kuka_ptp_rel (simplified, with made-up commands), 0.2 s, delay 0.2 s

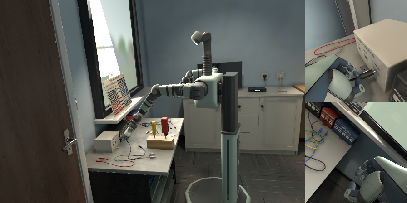R joints 138 81 39 105 47 -5 -72, 479 -382 193, -3 17 -99, 98 17 0, 9, tips 15 24 90, 14 55 92, 5 37 62, -8 34 56. L joints 95 -3 0 61 43 -13 106, 618 356 41, 53 11 -84, 32 -94 8, 0, tips 13 -31 91, 16 -45 92, 6 -38 53, -8 -36 47. Torso joints 736. Base. Camera -387 1612 739, 48 -84 -25, -88 -47 -8

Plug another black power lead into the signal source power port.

R: PTP_REL {A1 -0.17, A2 -0.24, A3 -0.04, A4 -0.15, A5 -0.21, A6 -0.07, A7 0.09}
L: PTP_REL {A1 -0.92, A2 -0.16, A3 -0.53, A4 -2.30, A5 0.09, A6 -1.24, A7 -0.69}
L: GRIP(0.6)
SET_base({forward -0.1, left 0.0, turn_left 0.04})
